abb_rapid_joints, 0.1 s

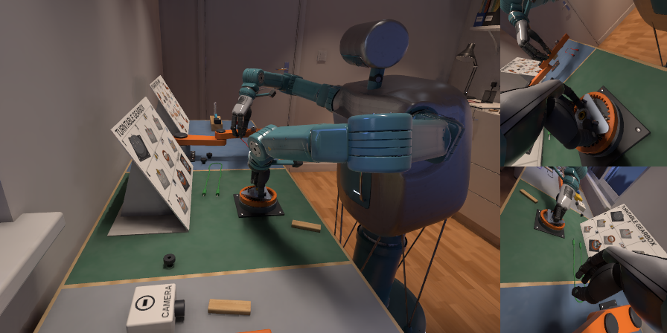R joints 118 74 -89 120 101 -61 -4, 501 -250 133, 0 0 -100, 63 78 0, 17, tips 15 31 125, 24 62 125, 6 63 125. L joints 120 38 -112 109 115 -39 -34, 491 55 39, 2 -3 -100, 2 100 -2, 13, tips 17 -27 106, 18 -66 108, 6 -45 63. Torso joints 131. Base. Camera 658 799 440, -17 -91 -38, -99 17 5
T_ROB_R: MoveAbsJ [117.7,73.9,-88.6,120.3,100.6,-61.1,-4.5], vmax, fine, tool0;
T_ROB_R: g_MoveTo 16.8;
T_ROB_R: Set_thumb [15.0,30.9,124.6];
T_ROB_R: Set_index [24.3,62.4,125.4];
T_ROB_R: Set_middle [6.1,62.9,125.4];
T_ROB_L: MoveAbsJ [120.0,37.7,-111.7,109.3,114.6,-38.6,-34.2], vmax, fine, tool0;
T_ROB_L: g_MoveTo 13.4;
T_ROB_L: Set_thumb [17.3,-27.0,106.4];
T_ROB_L: Set_index [17.9,-65.5,107.7];
T_ROB_L: Set_middle [6.4,-45.3,62.7];
Set_torso [130.7];
Set_base [0.0,0.0,0.0];

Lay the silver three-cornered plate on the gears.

T_ROB_R: g_MoveTo 17.0;
T_ROB_R: Set_thumb [15.4,30.2,124.8];
T_ROB_R: Set_index [24.3,62.5,125.4];
T_ROB_R: Set_middle [6.2,62.9,125.4];
T_ROB_L: MoveAbsJ [119.9,37.7,-111.7,109.3,114.6,-38.5,-34.2], vmax, fine, tool0;
T_ROB_L: g_MoveTo 18.2;
T_ROB_L: Set_thumb [16.3,-23.0,106.4];
T_ROB_L: Set_index [17.1,-68.1,107.8];
T_ROB_L: Set_middle [6.4,-45.3,62.6];
Set_base [0.1,-0.1,0.0];
